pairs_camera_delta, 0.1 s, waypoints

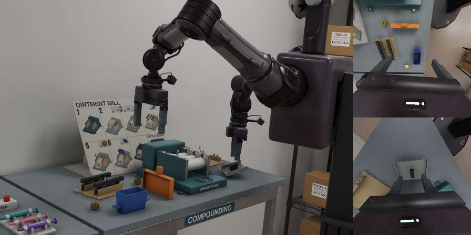R 233 151 1981, -8 98 17, 15 18 -97, 50. L -86 27 1564, -7 98 17, 66 18 -73, 110. Base. Camera 549, 8 -98 -17

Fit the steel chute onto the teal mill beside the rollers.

R: position x=-1 y=+0 z=-1 rotation rx=+0.0 ry=-0.1 rz=+0.2 | L: position x=+0 y=+0 z=+0 rotation rx=+0.0 ry=+0.2 rz=-0.1 | base forward=+0 left=+0 turn_left=+0.0
